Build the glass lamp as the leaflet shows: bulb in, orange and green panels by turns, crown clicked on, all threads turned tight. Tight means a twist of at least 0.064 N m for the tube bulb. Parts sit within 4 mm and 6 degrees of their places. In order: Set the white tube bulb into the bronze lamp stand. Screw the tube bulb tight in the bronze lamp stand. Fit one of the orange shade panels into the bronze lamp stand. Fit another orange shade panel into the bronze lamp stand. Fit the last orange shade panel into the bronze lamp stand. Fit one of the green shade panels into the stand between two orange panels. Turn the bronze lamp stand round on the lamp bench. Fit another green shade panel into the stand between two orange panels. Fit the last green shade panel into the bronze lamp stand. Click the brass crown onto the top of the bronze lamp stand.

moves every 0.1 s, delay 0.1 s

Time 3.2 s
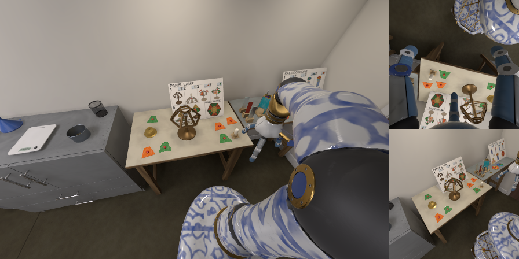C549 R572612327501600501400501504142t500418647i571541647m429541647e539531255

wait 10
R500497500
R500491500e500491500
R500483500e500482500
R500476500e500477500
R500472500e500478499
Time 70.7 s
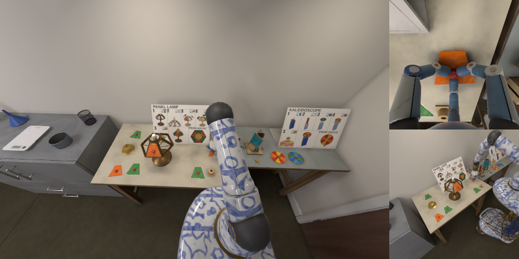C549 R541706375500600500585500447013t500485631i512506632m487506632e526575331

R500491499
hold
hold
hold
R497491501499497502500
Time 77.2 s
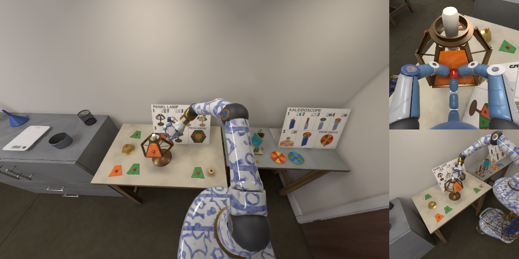C549 R462660374428560464490542590022t500480631i517509632m484509632e541581336

Rt500497501m493505501
hold
R502498501t500499501
R505495503i500500501m496502502
R510491505m499501501
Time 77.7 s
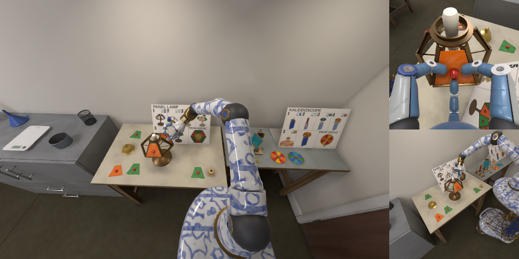C549 R463659375428560464491542590033t500477633i520511632m478513632e542580335

R514488507m502499500
R512490506t500501500m503498500
hold
hold
hold
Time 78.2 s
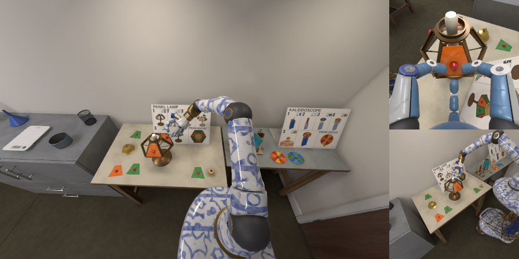C549 R468656377428560464491542590030t500477633i520511633m480512633e544579335

hold
R506495497501500497500
R511491492503500494500
R515489480507499489500
R516489468510499483500
R519488457512498478500
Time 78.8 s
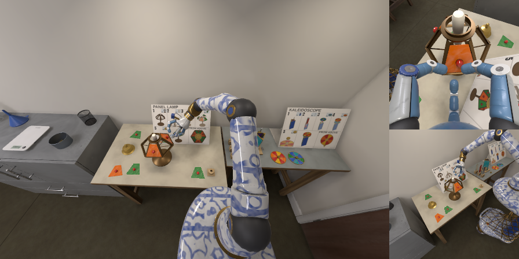C549 R472653371436570468495537593030t500477633i520511633m480511633e543565326

R522487451513498474500
R523486449514498473500
R523487449514498473500
R521488453512498475500
R518490460511498477500
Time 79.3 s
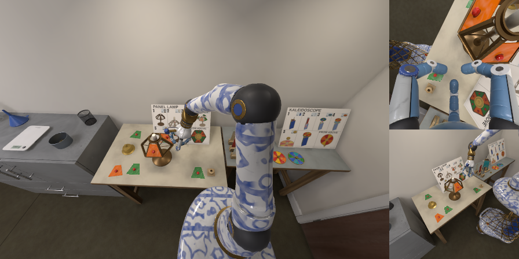C549 R484647347474596488504514599030t500477633i520511633m480511633e534539294

R514492467509498481500
R511494473507499485500
R509496480504500490500
R506497487
R503498493500499498500
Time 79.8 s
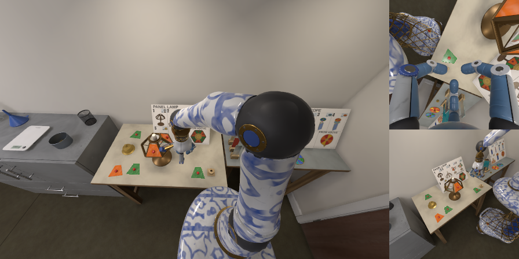C549 R491644332499600500505500600030t500477633i520511633m480511633e533534280

hold
hold
hold
hold
hold
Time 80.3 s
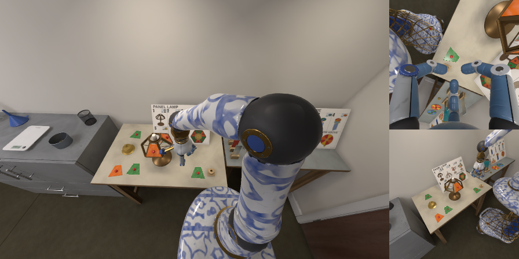C549 R491644331500600500504500600030t500477633i520511633m480511633e533534279

B500502500
B500506500
B500510500
B500514500
B500518500
B500523500
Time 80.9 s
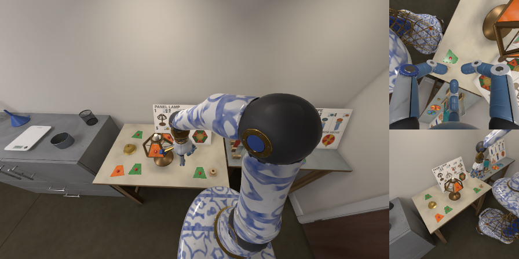C549 R491644331500600500504500600030t500477633i520511633m480511633e531534279

B500527500
B500530500
B500534501
B500537501
B500540500
